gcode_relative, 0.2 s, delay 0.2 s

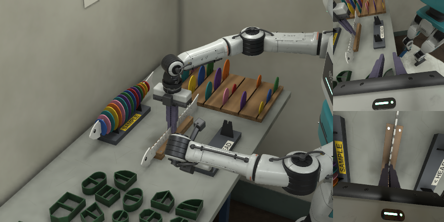R 627 -176 897, 0 -1 -100, -91 41 0, 3. L 516 170 1011, -29 -65 -71, -91 40 0, 30. Base. Camera 563 1424 2007, 4 -84 -54, -100 -5 0

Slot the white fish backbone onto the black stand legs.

T1 G91 G1 X0.0 Y-0.1 Z14.9 A0.0 B0.0 C0.0 S0.3
